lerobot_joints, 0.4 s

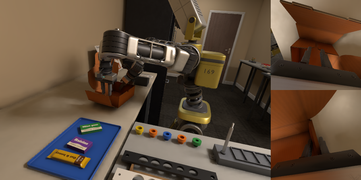R joints 95 14 -118 110 -127 80 -69, 449 -53 901, 55 -16 -82, -11 -99 12, 24. L joints 104 46 -116 105 -79 66 -37, 434 178 940, 0 -14 -99, 100 -2 1, 30. Torso joints 431. Base. Camera 7 909 1277, 31 -89 -34, -93 -36 9
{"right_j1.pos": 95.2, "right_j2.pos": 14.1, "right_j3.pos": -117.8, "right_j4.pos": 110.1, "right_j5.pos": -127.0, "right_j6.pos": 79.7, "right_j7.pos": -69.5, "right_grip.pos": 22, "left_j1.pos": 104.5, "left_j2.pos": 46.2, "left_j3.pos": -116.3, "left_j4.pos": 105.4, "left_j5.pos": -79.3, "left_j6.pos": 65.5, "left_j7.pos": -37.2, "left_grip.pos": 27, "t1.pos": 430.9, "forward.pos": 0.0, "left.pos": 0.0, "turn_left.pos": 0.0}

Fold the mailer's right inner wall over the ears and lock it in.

{"right_j1.pos": 94.7, "right_j2.pos": 17.8, "right_j3.pos": -118.4, "right_j4.pos": 111.7, "right_j5.pos": -129.6, "right_j6.pos": 74.7, "right_j7.pos": -71.1, "right_grip.pos": 10, "left_j1.pos": 103.9, "left_j2.pos": 45.9, "left_j3.pos": -116.6, "left_j4.pos": 104.9, "left_j5.pos": -79.3, "left_j6.pos": 65.4, "left_j7.pos": -37.4, "left_grip.pos": 28, "t1.pos": 429.7, "forward.pos": 0.0, "left.pos": 0.0, "turn_left.pos": 0.0}
